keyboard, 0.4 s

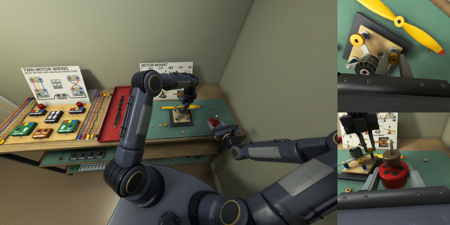R 276 585 387, -26 26 93, 96 0 27, 57. L 127 617 541, 0 100 0, 87 0 49, 22. Base. Head 20 52. Camera 716, 0 79 62, 100 0 0

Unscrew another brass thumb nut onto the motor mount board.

R> x10 L> q51 x22
